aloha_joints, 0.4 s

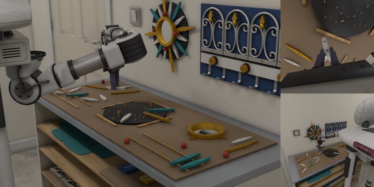R joints 27 108 -86 111 -72 88 131, 633 228 83, 0 0 -100, -73 -68 0, 18. Torso joints 574. Base. Camera 9 -1401 569, 40 87 -29, 91 -42 -3
[0.479, 1.889, -1.494, 1.932, -1.250, 1.527, 2.281, 0.16, 0.574, 0.000, 0.000, 0.000]

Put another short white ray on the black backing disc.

[0.759, 1.872, -1.441, 2.183, -1.246, 1.502, 2.258, 0.00, 0.574, 0.000, 0.000, -0.001]
